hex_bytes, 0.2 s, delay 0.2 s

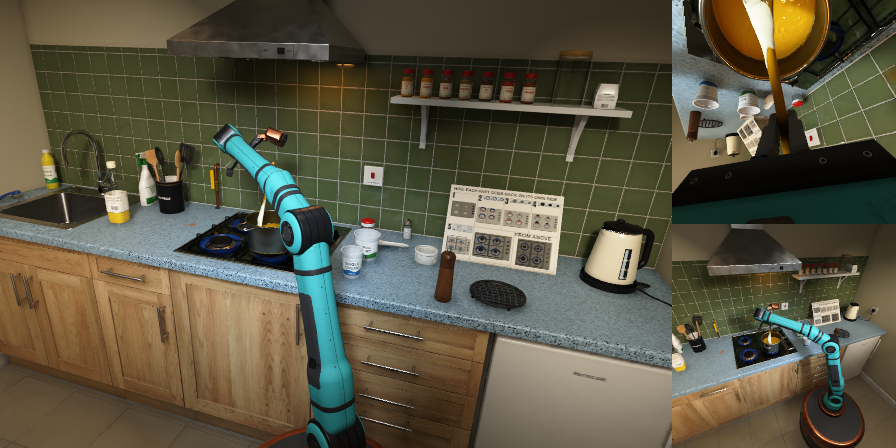R -230 431 1556, 60 74 30, -45 0 89, 13. Base. Camera 720, 1 36 93, 100 -3 0

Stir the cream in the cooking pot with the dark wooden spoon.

6BB7C39178156C87CBFF8800800800
